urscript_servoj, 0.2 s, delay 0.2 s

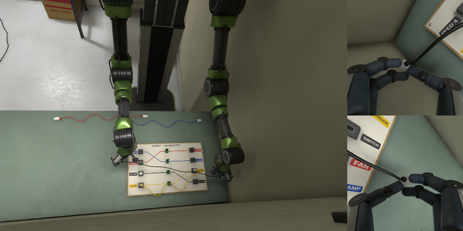R joints -3 17 85 10 -102 58, 621 -230 104, 37 -38 -85, 46 -71 53, 2, tips 0 -11 129, 12 14 131, -12 1 127. L joints 5 34 58 3 -95 26, 730 309 106, 51 28 -81, -69 -43 -58, 2, tips 0 12 130, 12 -14 131, -12 0 127. Torso joints 703. Base. Camera 844 -161 1162, -40 20 -89, 8 98 18
servoj([-0.0517, 0.2956, 1.4840, 0.1708, -1.7784, 1.0193]) # right
rq_move(252) # right
set_thumb([0.000, -0.011, 0.129]) # right
set_index([0.012, 0.014, 0.131]) # right
set_middle([-0.012, 0.001, 0.127]) # right
servoj([0.0926, 0.5972, 1.0091, 0.0526, -1.6654, 0.4484]) # left
rq_move(252) # left
set_thumb([0.000, 0.012, 0.130]) # left
set_index([0.012, -0.014, 0.131]) # left
set_middle([-0.012, 0.000, 0.127]) # left
set_torso([0.703])
set_base([0.000, 0.000, 0.0000])

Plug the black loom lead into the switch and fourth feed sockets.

servoj([-0.0511, 0.2955, 1.4883, 0.1713, -1.7815, 1.0195]) # right
rq_move(255) # right
set_thumb([0.000, -0.006, 0.127]) # right
set_index([0.012, 0.003, 0.124]) # right
set_middle([-0.012, 0.001, 0.128]) # right
servoj([0.0927, 0.5943, 1.0160, 0.0529, -1.6692, 0.4485]) # left
rq_move(255) # left
set_thumb([0.000, 0.006, 0.127]) # left
set_index([0.012, -0.002, 0.124]) # left
set_middle([-0.012, 0.000, 0.128]) # left
set_torso([0.692])
set_base([0.000, 0.000, 0.0005])
